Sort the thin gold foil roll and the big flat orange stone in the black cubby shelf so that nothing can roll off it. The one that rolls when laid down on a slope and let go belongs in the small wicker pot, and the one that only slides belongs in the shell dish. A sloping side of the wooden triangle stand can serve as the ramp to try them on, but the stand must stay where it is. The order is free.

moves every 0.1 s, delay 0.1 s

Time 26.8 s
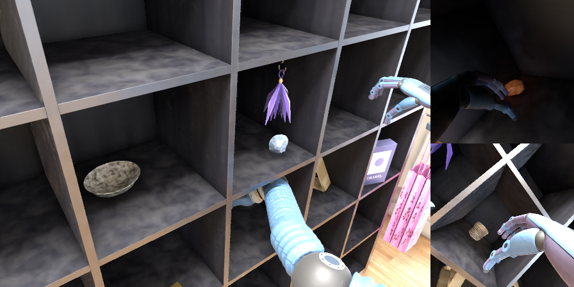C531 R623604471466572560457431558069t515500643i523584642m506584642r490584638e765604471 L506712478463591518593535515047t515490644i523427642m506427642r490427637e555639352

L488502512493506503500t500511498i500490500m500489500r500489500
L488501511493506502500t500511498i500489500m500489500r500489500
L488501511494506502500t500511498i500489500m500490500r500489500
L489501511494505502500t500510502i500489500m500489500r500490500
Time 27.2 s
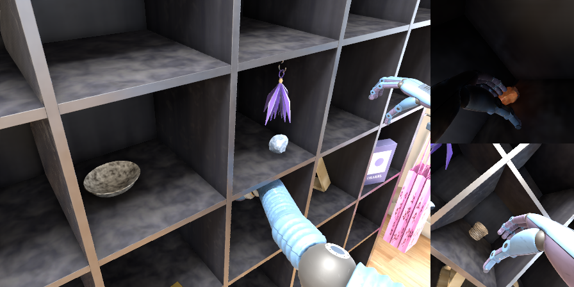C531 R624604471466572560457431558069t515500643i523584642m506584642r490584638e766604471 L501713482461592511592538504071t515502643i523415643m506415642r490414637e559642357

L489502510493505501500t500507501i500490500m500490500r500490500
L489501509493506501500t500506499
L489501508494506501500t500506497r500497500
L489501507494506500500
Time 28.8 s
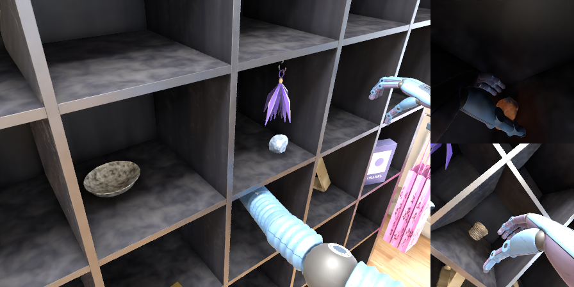C531 R624604471466572560457431558069t515500643i523584642m506584642r490584638e766604471 L484720484472596497590525464091t515513643i523406643m506407642r490407637e562650361

L493505492497505495500t500488503i500505500m500503500r500501500
L496504495498504497500t500498498i500501500m500501500
L499501497t500496501i500503499m500502499
Lt500502497i500499500m500499500
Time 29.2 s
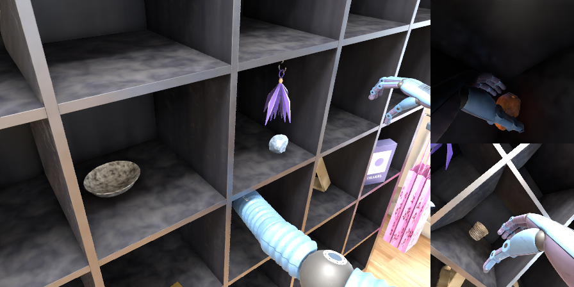C531 R624604471466572560457431558069t515500643i523584642m506584642r490584638e766604471 L482723482478597494588518457081t515506645i523410643m506410642r490408637e561652361

Lt500502496i500499500
L501499498
Li500502500m500502500r500502500
Lt500497501i500505500m500505500r500505500
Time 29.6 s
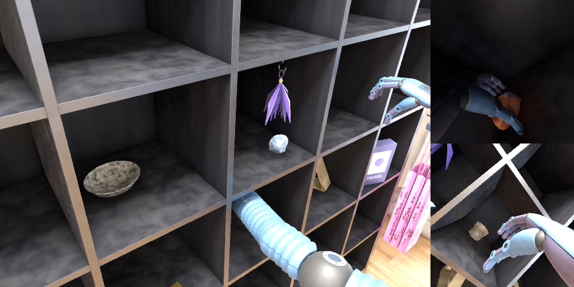C531 R623605471466572560457431558069t515500643i523584642m506584642r490584638e765604471 L481723481478597494588518456084t515508641i523409642m506409642r490408637e561652360

Lt500499500r500505500
Li500505500m500505500r500505500
Li500505500m500505500r500505500
Li500505500m500505500r500505500
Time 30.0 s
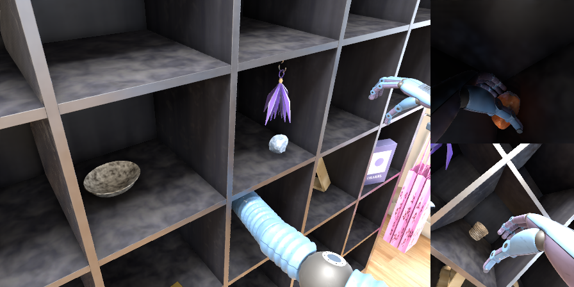C531 R623604471466572560457431558069t515500643i523584642m506584642r490584638e766604471 L481723482478597494588518456076t515506641i523415642m506415642r490414637e561652360

Li500505500m500505500r500505500
Li500505500m500505500r500505500
Li500505500m500506500r500505500
Li500505500m500506500r500505500
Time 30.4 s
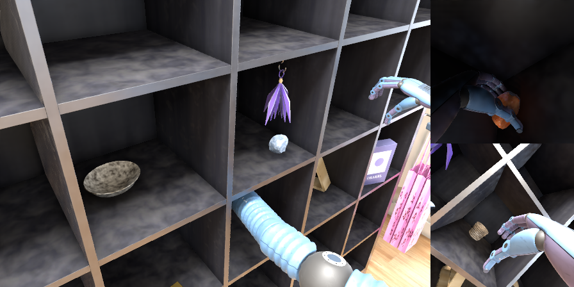C531 R623604471466572560457431558069t515500643i523584642m506584642r490584638e766604471 L481723482478597494588518456070t515506642i523421642m506421643r490420637e561652360

Li500505500m500506500r500505500
Li500501500m500506500r500505500
Lm500506500r500505500
Lt500499500i500501499m500501499r500505500
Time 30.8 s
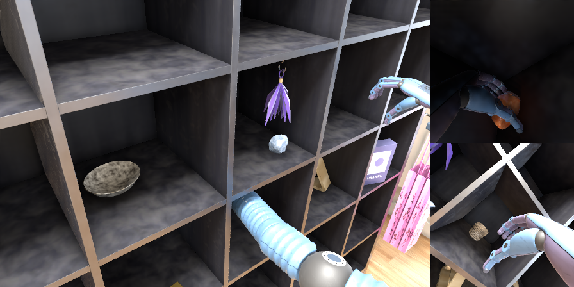C531 R623604471466572560457431558069t515500643i523584642m506584642r490584638e766604471 L481723482478597494588518456065t515506641i523425643m506428643r490426637e561652360

Lt500486503i499509498m500503498r500505500
Lt500472505i499516496m500507497
Lt501462504i498521494m500511496
Lt501466504m500512496
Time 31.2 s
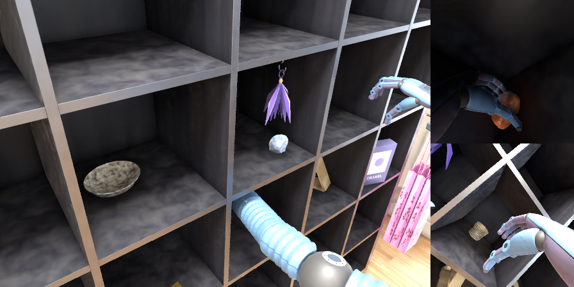C531 R623604471466572560457431558069t515500643i523584642m506584642r490584638e766604471 L481723482477597494588518456059t515502643i523426642m506429642r490432637e561652360

Lt502467503i497524494m500516495r500506498
L500499499499500500500t502470502
Li497524493
hold
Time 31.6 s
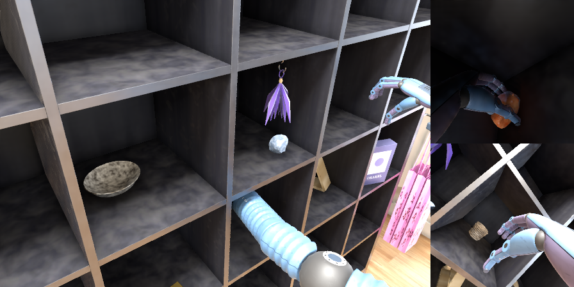C531 R624604471466572560457431558069t515500643i523584642m506584642r490584638e766604471 L481723482477597494588518456052t515495646i523427642m506428643r490433637e561652361

L502498497
L507491495501501501500
L513483492502502503500e488484484
L523480486504502506500
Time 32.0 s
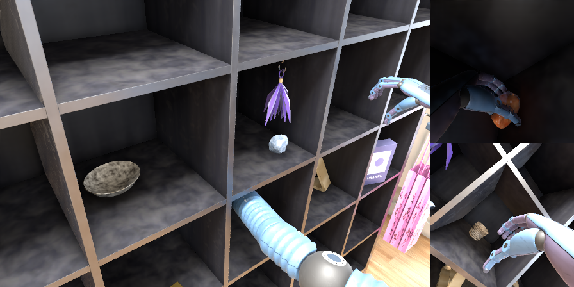C531 R623605471466572560457431558069t515500643i523584642m506584642r490584638e765604471 L483721481476597495587519455052t515495645i523429642m506429644r490433637e557648355

L533485482506503509500
L540490477507504510500
L543494474508505510500e480486463
L540496475508505509500e485490471
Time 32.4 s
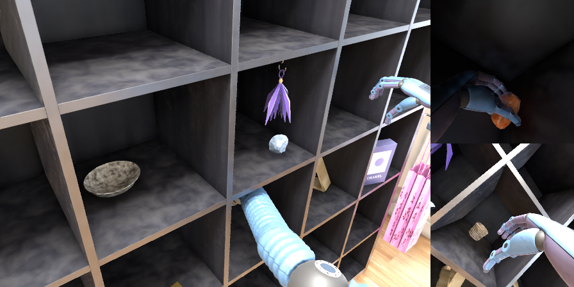C531 R624604471466572560457431558069t515500643i523584642m506584642r490584638e766604471 L494716475464593504582533454052t515495645i523429642m506429644r490433637e549640342

L533497479506504507500t500472501i498521494m500516493
L522497486503502504500
L510498493501501502500
hold
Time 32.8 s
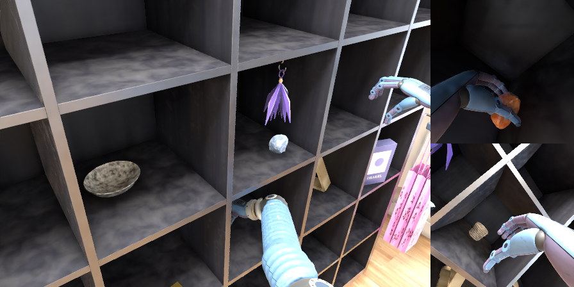C531 R623604471466572560457431558069t515500643i523584642m506584642r490584638e766604471 L508715466455588515575547453052t515496645i524429642m506429643r490433637e543636330

hold
hold
hold
Lt501473501i497520494r500505499
hold
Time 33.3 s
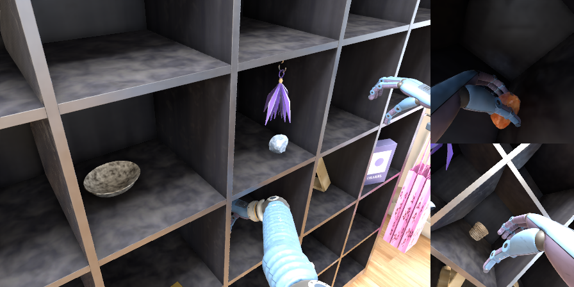C531 R623604471466572560457431558069t515500643i523584642m506584642r490584638e765604471 L508715466454588515575547453052t515496645i524429642m506429643r490433637e543636330

L501497501
hold
hold
L501498499
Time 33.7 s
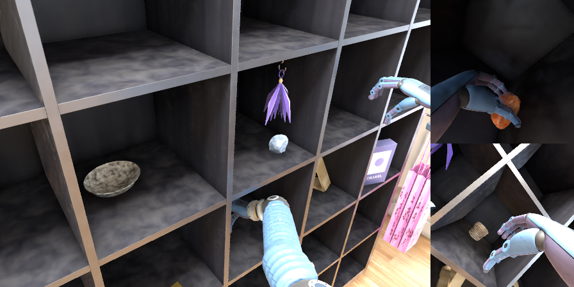C531 R623604471466572560457431558069t515500643i523584642m506584642r490584638e766604471 L508715467454588515575547453054t514498644i524429642m506429643r489433638e543636330

L503497498
L511496491502501502500
L521494483504502505500e495498488
L531492473505503507500e493496482
L537488466506504507500e491495475
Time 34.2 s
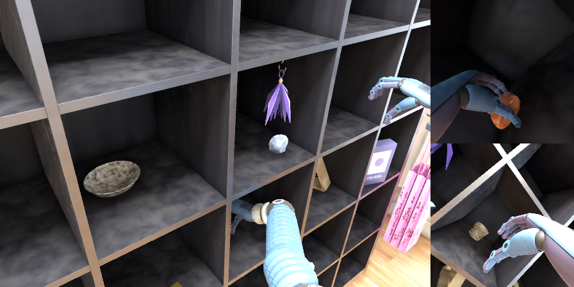C531 R623605471466572560457431558069t515500643i523584642m506584642r490584638e765604471 L514714462451585519571552453054t515498644i524429642m506429643r489433638e541634324

L535482462506504506500e490495470
L531479460504503505500e491495470
L524473460502502503500t502473502i497519495m500516494e492489467
L519468460e492487465
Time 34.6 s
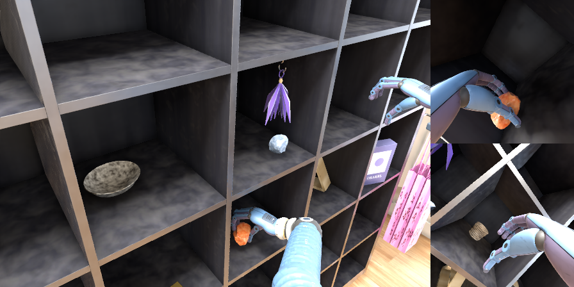C531 R623604471466572560457431558069t515500643i523584642m506584642r490584638e765604471 L528706446445578528564562454054t515498644i524429642m506429643r489433638e537630309

L514464460e495485464
L510460461499500499500e496483461
L505460463498500498500e497486460
L501457465497500497500e499486460
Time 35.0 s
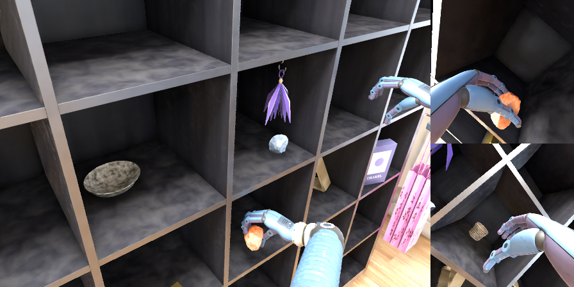C531 R623605471466572560457431558069t515500643i523584642m506584642r490584638e765604471 L533692430445579529564561454054t515498644i523429642m506429644r489434638e535623291

L498456466496499496500e501485462
L496455467496499496500e502486462
L493454469496499496500e503488463
L490454470497499496500e504489463
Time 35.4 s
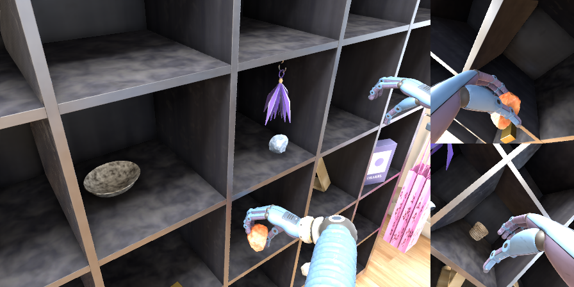C531 R623604471466572560457431558069t515500643i523584642m506584642r490584638e765604471 L532674415449583525567556451054t515498644i523429643m506429644r489434638e536617273

L488455471497500496500e505492465
L485453473497500496500t500473502r501505499
L481454476497501496500
L477455480498501497500e504499475
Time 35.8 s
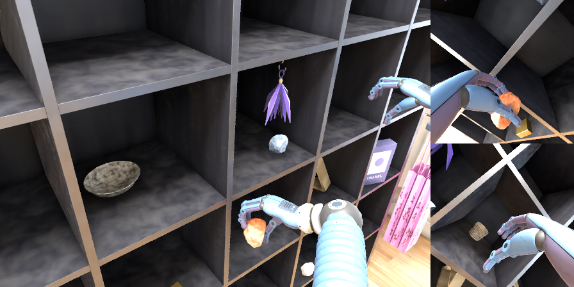C531 R623604471466572560457431558069t515500643i523584642m506584642r490584638e766604471 L525656403455587521571549449054t515498644i523429643m506429644r490434638e538615257

L471457484499502498500e505496480
L467458489500503499500
L462463494500503499500
L458467499501503500500
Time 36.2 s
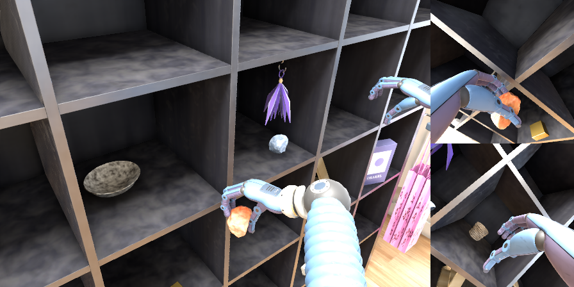C531 R623604471466572560457431558069t515500643i523584642m506584642r490584638e766604471 L512639397459588521570546446054t515498644i523429643m506429644r490434638e539614249

L455472504501504500500e500497504
L453475508501504499500e500493510
L453478511500503499500e499492517
L453482512499502499500e498493523
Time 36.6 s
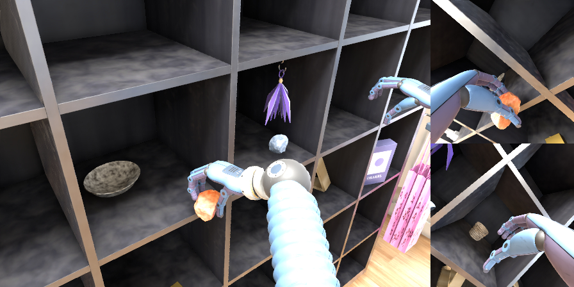C531 R623604471466572560457431558069t515500643i523584642m506584642r490584638e766604471 L494629399461589524568545443054t515498644i523429643m506429644r490434638e540613250

L452484515498502498500e498491529
L451485516498502498500e498490534
L452485518498501498500e499489539
L453488519497500498500e499491546
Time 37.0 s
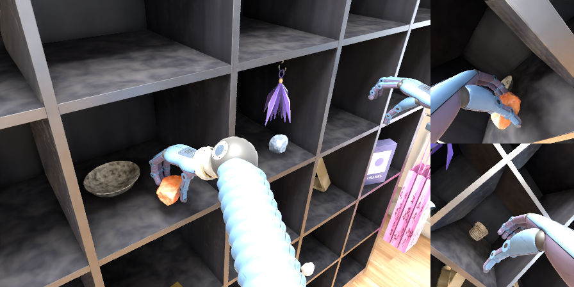C531 R623604471466572560457431558069t515500643i523584642m506584642r490584638e766604471 L470622406466591522568540439054t515498644i523429643m506429644r490434638e539608265

L454489523497500499500e500493553
L456492524497499499500e502495557
L463494523497498500500e504496556
L472494521498498501500
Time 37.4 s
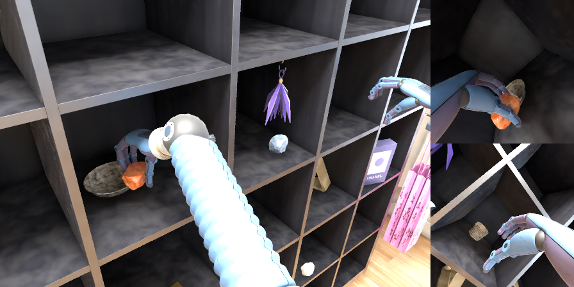C531 R623605471466572560457431558069t515500643i523584642m506584642r490584638e766604471 L450619415469593518570535437054t515498644i523429643m506429644r490434638e540604286

L481495516498499501500
L488497511499499501500
L495497506
Lt499473502r500504499
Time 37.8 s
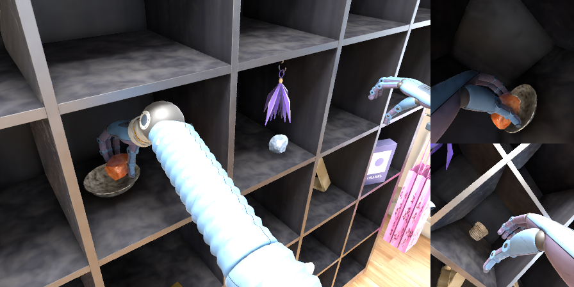C531 R623604471466572560457431558069t515500643i523584642m506584642r490584638e766604471 L442618421469594515571534438054t515498644i523429643m506429644r490434638e541605297

hold
hold
hold
L502497500
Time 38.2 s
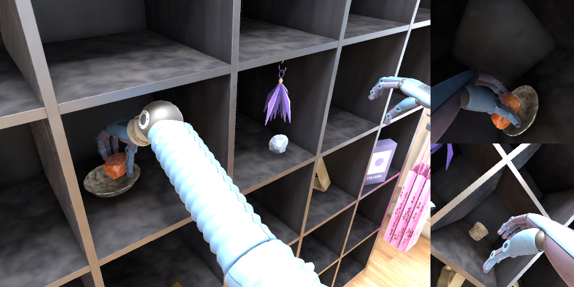C531 R623604471466572560457431558069t515500643i523584642m506584642r490584638e766604471 L441619421468594515571534438053t514497644i523429643m506429644r489433639e541605297

L499499502500499501500
L494502505499499502500
L491510507499498503500
L489519507499497504500
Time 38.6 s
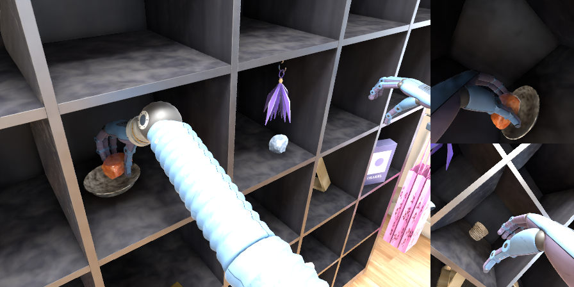C531 R623604471466572560457431558069t515500643i523584642m506584642r490584638e766604471 L438621423466593514571535439053t514497644i523429643m506429644r489433639e541606301

L491523506e500512514
L495521504500499502500e499509511
L498515501500499502500
L500510500500499502500t501473502i497518495
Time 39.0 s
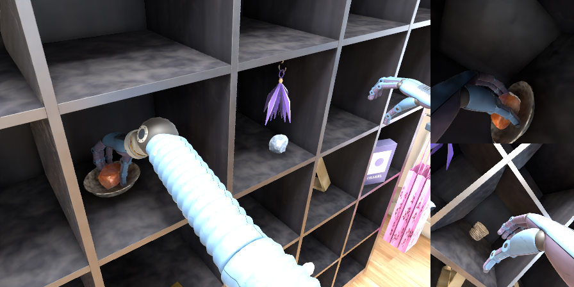C531 R623605471466572560457431558069t515500643i523584642m506584642r490584638e766604471 L434631425462592513571537440053t514497644i523429643m506429644r489433639e541609302

L502505501
hold
hold
hold
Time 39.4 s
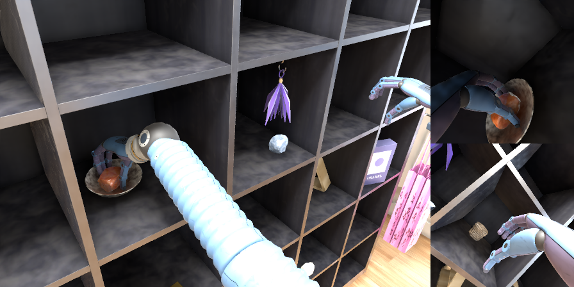C531 R623604471466572560457431558069t515500643i523584642m506584642r490584638e766604471 L435632425462591513571538441053t513497644i523429643m506429644r489433639e540609302

hold
L502498500t503473502
hold
hold
L502498499
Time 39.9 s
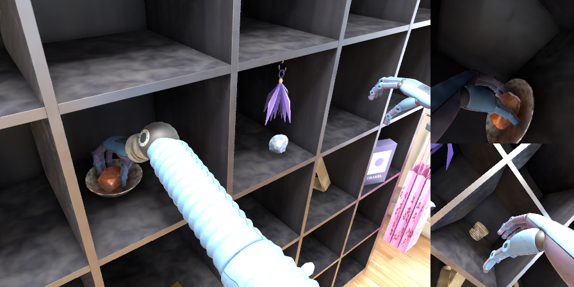C531 R623605471466572560457431558069t515500643i523584642m506584642r490584638e766604471 L435632425462592512571538441053t514497644i523429643m506429644r489433639e540609303

L502497499
hold
hold
hold
hold
